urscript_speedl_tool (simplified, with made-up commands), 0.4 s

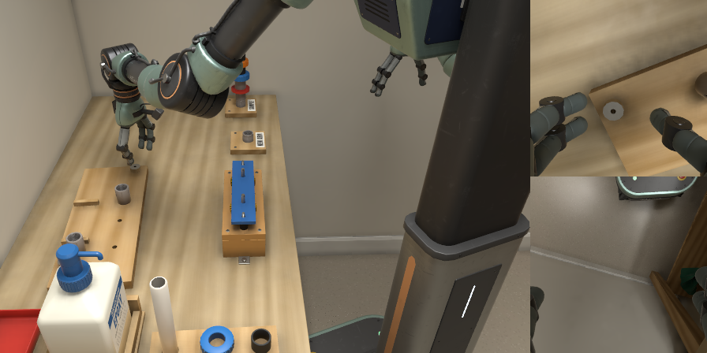R 367 563 1191, 0 100 0, -93 0 -38, 126, tips 0 -75 146, 12 74 147, -12 74 147. L -308 661 1004, 1 100 -1, -31 0 -95, 54, tips 0 36 145, 12 -35 147, -12 -35 146. Base. Camera 751, 1 59 81, 100 -1 0

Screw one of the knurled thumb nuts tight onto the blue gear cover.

right: speedl(in_tool([0.000, 0.000, 0.000, 0.00, 0.00, 0.00]), a=5)
right: rq_move(0)
right: set_thumb([0.000, 0.000, 0.000])
right: set_index([0.000, 0.000, 0.000])
right: set_middle([0.000, 0.000, 0.000])
left: speedl(in_tool([-0.038, -0.008, 0.012, -0.01, -0.01, -0.16]), a=5)
left: rq_move(145)
left: set_thumb([0.000, 0.000, 0.000])
left: set_index([0.000, 0.000, 0.000])
left: set_middle([0.000, 0.000, 0.000])
set_base([0.000, 0.000, 0.000])
